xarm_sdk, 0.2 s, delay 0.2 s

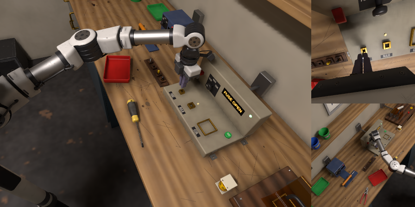R 665 -504 95, -1 -2 -100, -71 -71 2, 5. Camera 94 -543 677, 59 15 -80, 34 -94 8
arm.set_servo_cartesian([665.3, -503.9, 94.7, 178.8, -0.6, -45.0])
arm.set_gripper_position(37)

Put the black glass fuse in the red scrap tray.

arm.set_servo_cartesian([675.6, -431.3, 112.7, 179.0, -0.2, -45.0])
arm.set_gripper_position(0)
